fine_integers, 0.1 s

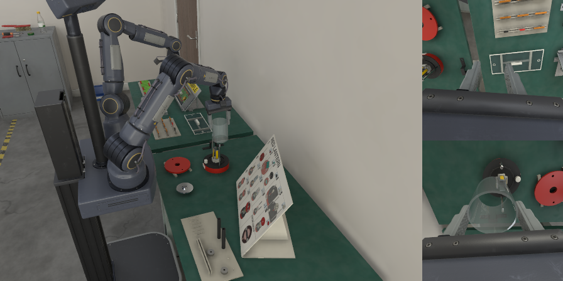R 505 44 237, 6 1 -100, -100 -2 -6, 75. L 379 372 309, 0 0 -100, 20 98 0, 40. Base. Camera 59 -1211 983, 26 81 -53, 95 -31 -1
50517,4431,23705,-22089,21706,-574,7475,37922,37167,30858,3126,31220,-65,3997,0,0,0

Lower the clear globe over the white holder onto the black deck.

48612,4096,18026,-22106,21731,-551,6991,38064,37184,30802,3123,31224,-33,3997,1,0,0
